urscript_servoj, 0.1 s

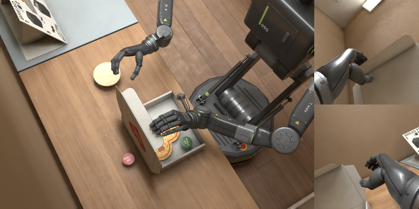R joints 48 57 -67 110 -33 -46 161, 588 -220 231, 76 59 -28, 65 -66 37, 47, tips 15 16 124, 21 78 125, 4 78 125, -13 78 122, -27 81 109. L joints 64 21 -88 81 -69 -71 121, 646 31 286, 99 -11 -3, -3 0 -100, 45, tips 15 -16 124, 21 -75 126, 4 -75 125, -12 -78 121, -28 -81 109. Torso joints 308. Base. Camera 968 344 1464, -30 -29 -91, -80 60 7
servoj([0.8363, 0.9926, -1.1771, 1.9190, -0.5716, -0.8096, 2.8143]) # right
rq_move(129) # right
set_thumb([0.015, 0.016, 0.124]) # right
set_index([0.021, 0.078, 0.125]) # right
set_middle([0.004, 0.078, 0.125]) # right
set_ring([-0.013, 0.078, 0.122]) # right
set_little([-0.027, 0.081, 0.109]) # right
servoj([1.1120, 0.3627, -1.5431, 1.4067, -1.2083, -1.2390, 2.1164]) # left
rq_move(137) # left
set_thumb([0.015, -0.016, 0.124]) # left
set_index([0.021, -0.075, 0.126]) # left
set_middle([0.004, -0.075, 0.125]) # left
set_ring([-0.012, -0.078, 0.121]) # left
set_little([-0.028, -0.081, 0.109]) # left
set_torso([0.308])
set_base([0.000, 0.000, 0.0000])

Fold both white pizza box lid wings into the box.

servoj([0.8335, 0.9921, -1.1777, 1.9193, -0.5754, -0.8113, 2.8158]) # right
set_ring([-0.012, 0.079, 0.122]) # right
servoj([1.1348, 0.4816, -1.4994, 1.6810, -0.9749, -1.1943, 1.9436]) # left
rq_move(131) # left
set_index([0.021, -0.078, 0.126]) # left
set_middle([0.004, -0.077, 0.125]) # left
set_little([-0.028, -0.080, 0.109]) # left
set_torso([0.309])
set_base([0.000, 0.000, 0.0002])
